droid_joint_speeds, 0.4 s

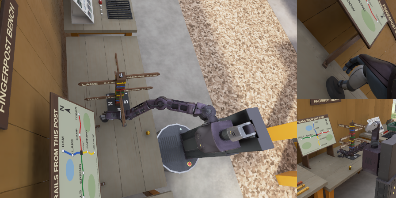R joints 73 31 -119 44 -30 -31 138, 738 -302 37, 64 -19 -74, 76 0 65, 27, tips 13 20 105, 20 58 105, 5 59 106, -9 34 56, -18 33 50. Torso joints 541. Base. Camera 710 31 1303, -25 -32 -91, -96 19 20

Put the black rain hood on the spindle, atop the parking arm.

[-0.01, -0.01, 0.01, 0.07, 0.07, -0.07, -0.09, 0.67, 0.000, 0.000, 0.000, 0.000, 0.000, 0.000, 0.000, 0.000, 0.000, 0.000, 0.000, 0.000, 0.000, 0.000, 0.000, 0.000, 0.000, 0.000, 0.000]
